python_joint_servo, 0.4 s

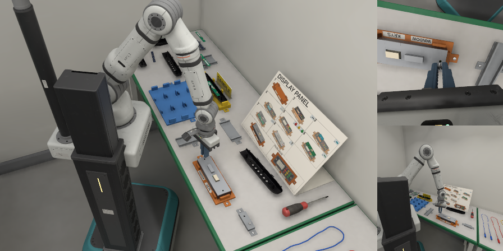R joints 102 31 132 0 17 -58, -20 -377 74, 0 -1 -100, 70 72 0, 8. Torso joints 543. Base. Camera -924 -444 1127, 70 10 -70, 15 -99 0
arm.servo_j([1.781, 0.533, 2.300, 0.004, 0.303, -1.012])
arm.gripper.move(0.008)
torso.move(0.543)
base.move(0.000, 0.000, 0.000)

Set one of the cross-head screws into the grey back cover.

arm.servo_j([1.779, 0.542, 2.293, -0.006, 0.309, -1.073])
arm.gripper.move(0.000)
